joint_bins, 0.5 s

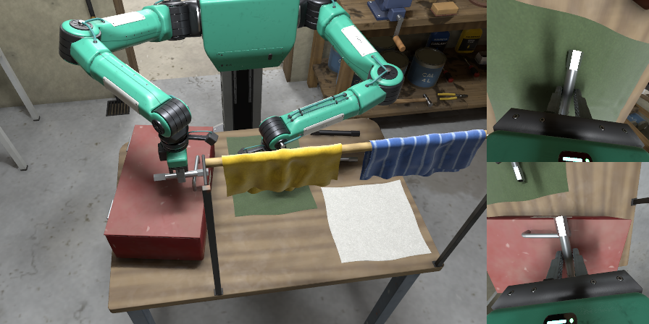R joints 116 39 -114 86 -70 85 -49, 660 -264 197, 1 -1 -100, 100 1 1, 20. L joints 86 18 -93 91 95 -88 -16, 548 3 32, -16 0 -99, -99 0 16, 25. Torso joints 559. Base. Camera 1380 -193 1091, -63 9 -77, 14 99 0

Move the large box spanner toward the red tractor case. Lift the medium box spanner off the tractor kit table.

128 128 128 128 128 128 128 34 125 127 127 124 126 130 125 43 128 128 128 128
